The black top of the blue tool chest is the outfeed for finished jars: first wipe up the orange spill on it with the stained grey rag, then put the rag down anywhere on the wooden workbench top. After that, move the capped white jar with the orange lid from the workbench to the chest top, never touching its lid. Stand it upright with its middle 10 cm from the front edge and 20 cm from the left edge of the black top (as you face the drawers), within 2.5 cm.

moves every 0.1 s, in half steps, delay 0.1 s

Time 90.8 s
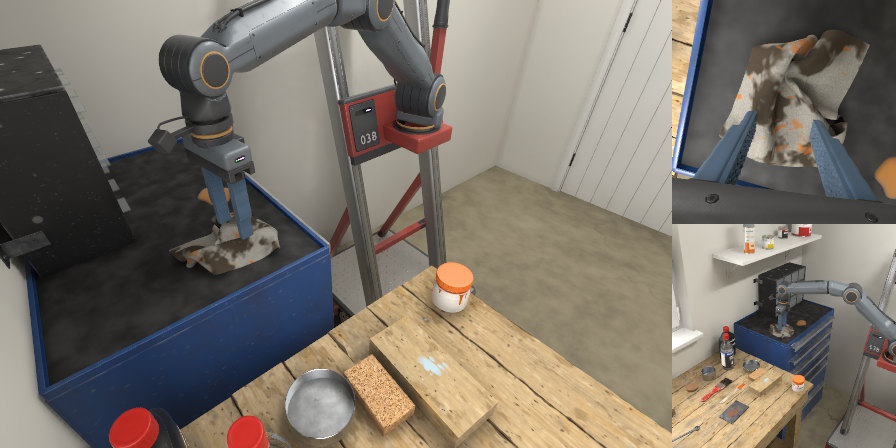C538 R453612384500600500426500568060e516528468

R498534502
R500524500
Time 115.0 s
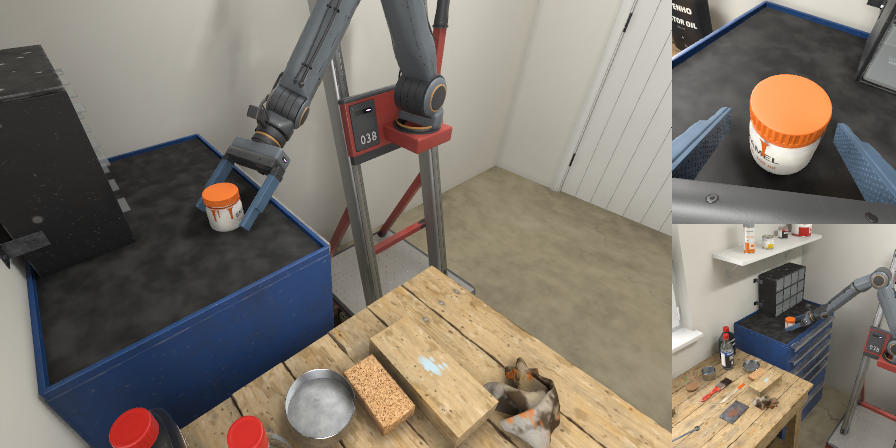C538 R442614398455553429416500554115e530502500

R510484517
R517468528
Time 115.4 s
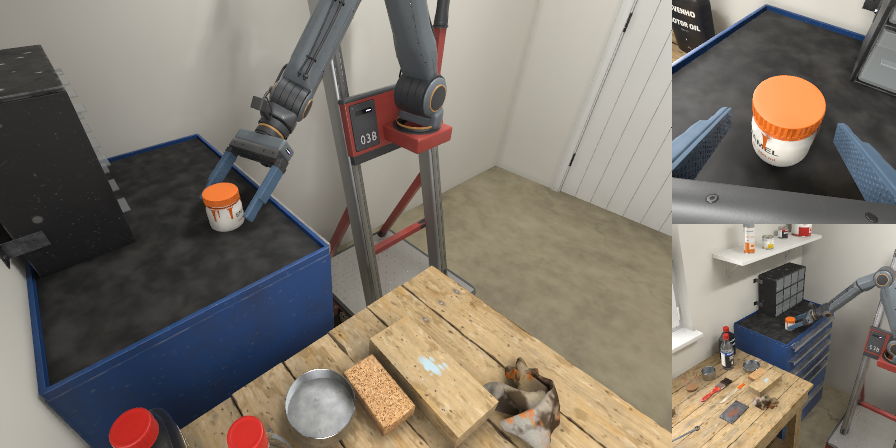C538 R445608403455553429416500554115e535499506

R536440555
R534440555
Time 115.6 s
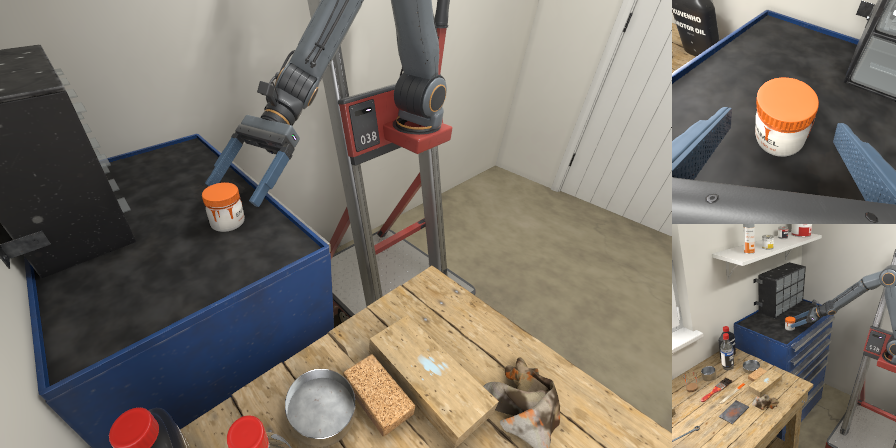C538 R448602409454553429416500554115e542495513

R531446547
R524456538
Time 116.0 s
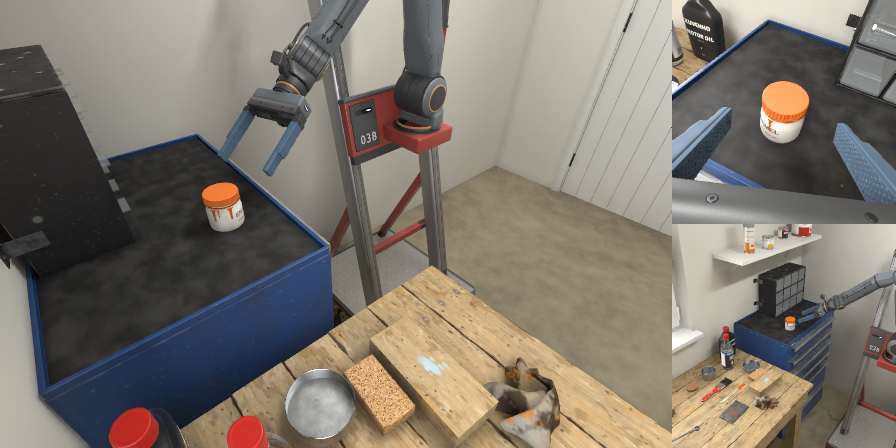C538 R454593417454553429416500554115e552492522

R505492508
hold
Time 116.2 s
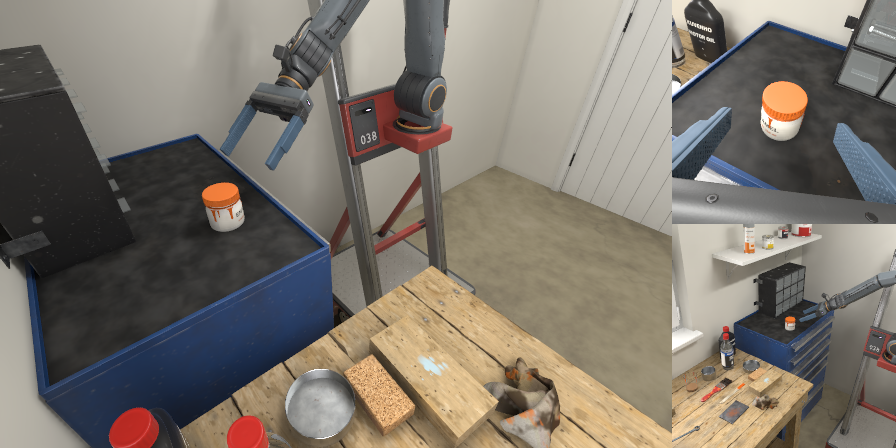C538 R454592418455553429416500554115e553492523

hold
hold
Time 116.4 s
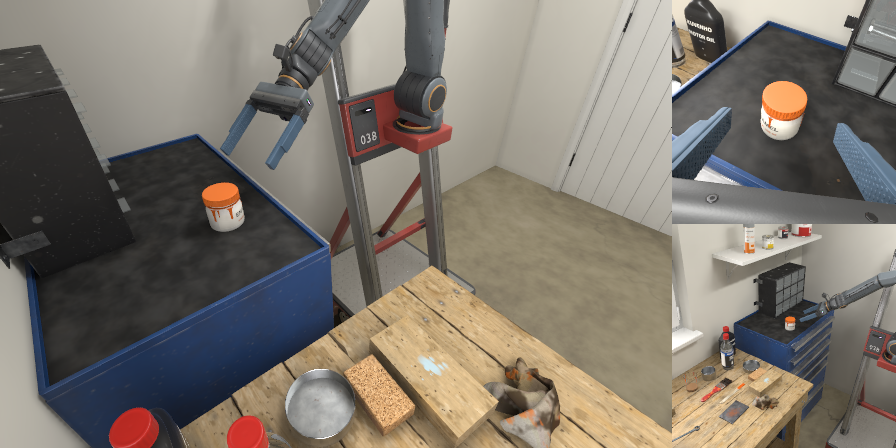C538 R454592418455553429416500554115e553492523

hold
hold
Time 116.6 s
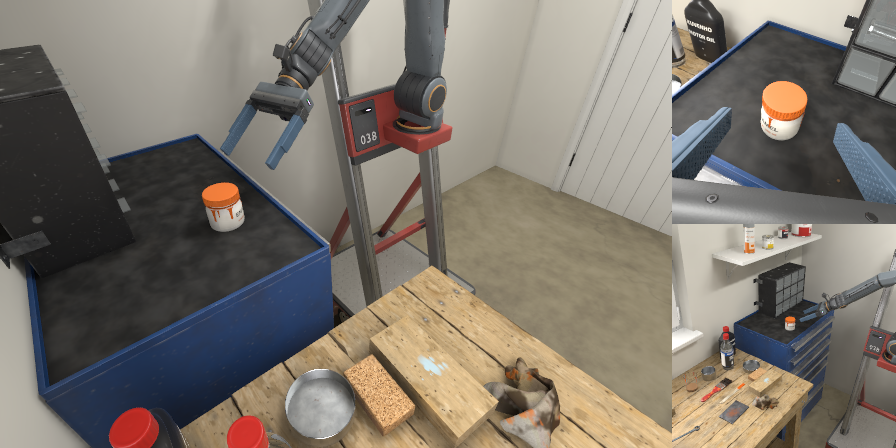C538 R454592418455553429416500554115e553492523

hold
hold
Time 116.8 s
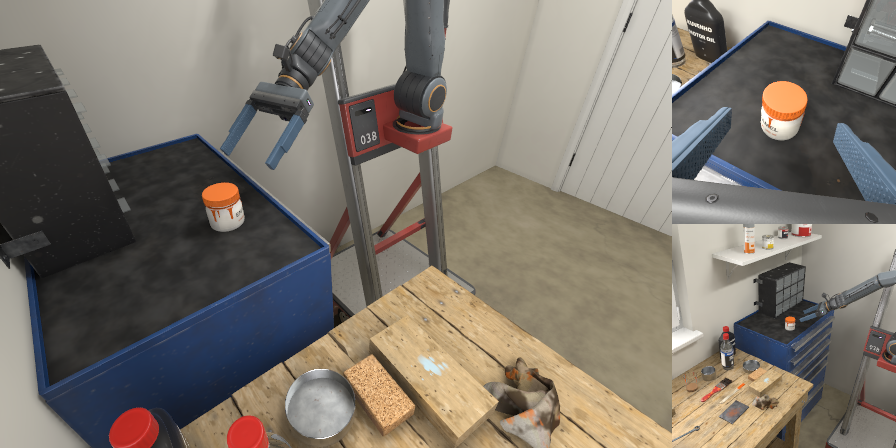C538 R454592418455553429416500554115e553492523

hold
hold
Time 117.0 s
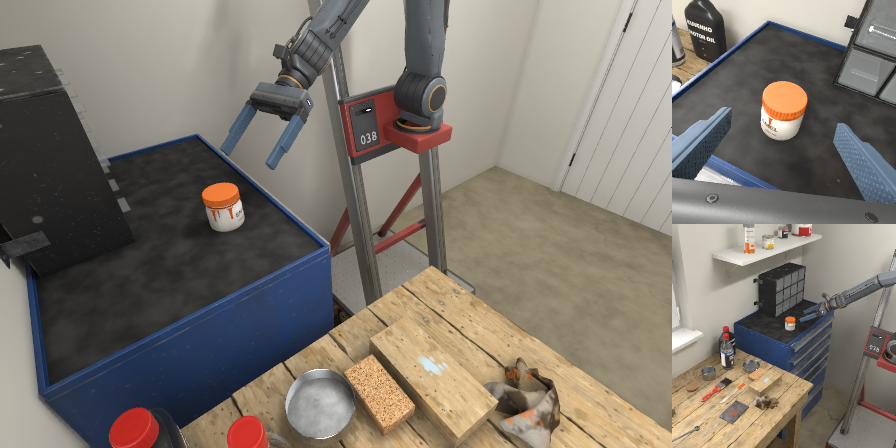C538 R454592418455553429416500554115e553492523

hold
hold
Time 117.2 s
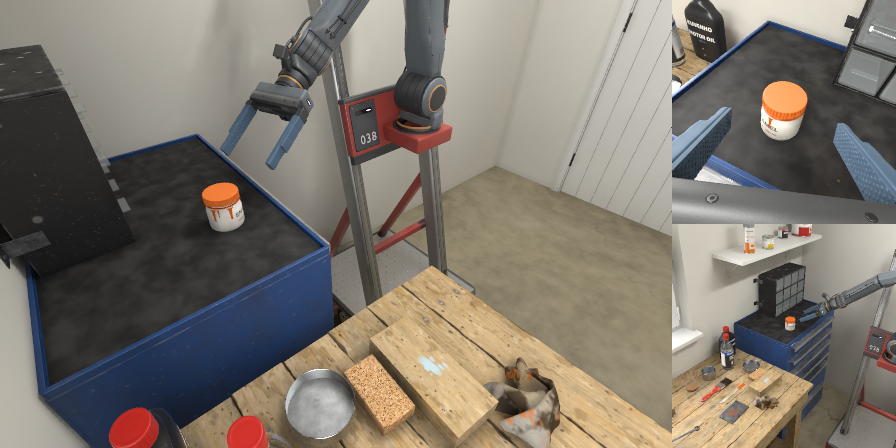C538 R454592418455553429416500554115e553492523

hold
hold
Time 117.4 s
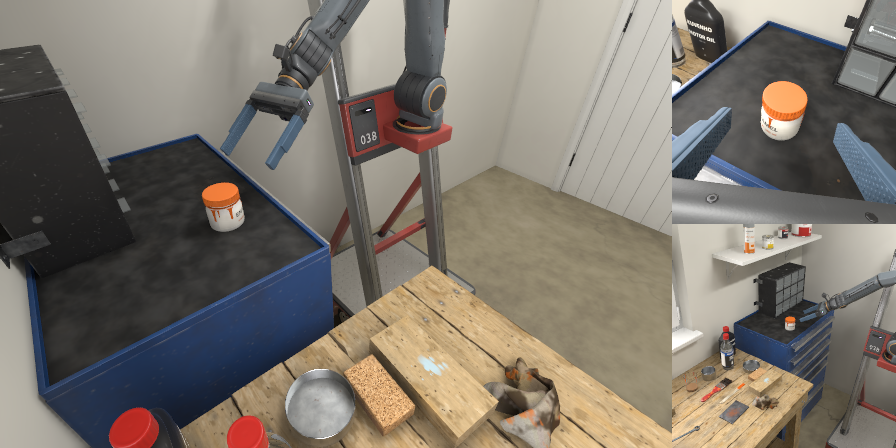C538 R454592418455553429416500554115e553492523

hold
hold
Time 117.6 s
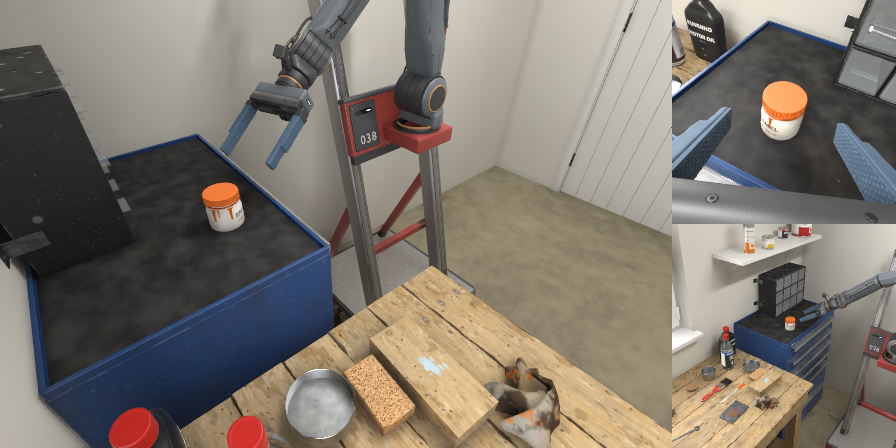C538 R454592418455553429416500554115e553492523

done
